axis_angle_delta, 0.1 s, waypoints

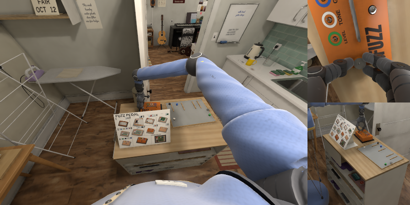R 841 16 81, 0 0 -100, -93 37 0, 17, tips 0 -22 175, 15 16 177, -15 19 177. Base. Camera 138 -15 868, 68 -9 -73, -13 -99 0

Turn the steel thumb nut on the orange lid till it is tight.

position: 0.0 0.2 -0.1; rotation: 0.00 0.01 1.00 11.3; gripper: 0.9; thumb: 0.0 0.8 -0.2; index: 0.0 -0.6 -0.1; middle: 0.0 -0.6 -0.1
base: 0.0 0.0 0.0
